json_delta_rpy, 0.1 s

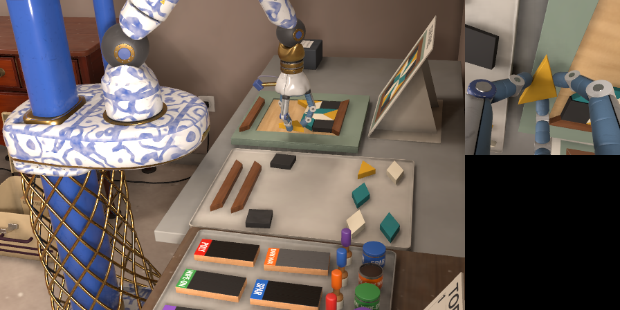R 417 210 873, 1 -1 -100, 27 96 0, 29, tips 0 -23 146, 19 11 146, -20 12 146. Base. Camera 718 -1303 1594, -27 84 -46, 96 27 -7

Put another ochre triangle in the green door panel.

{"arm": {"position": {"x": -6.4, "y": 18.2, "z": -3.7}, "rotation": {"roll": -0.1, "pitch": -0.1, "yaw": 3.7}, "grip": 0.10}}
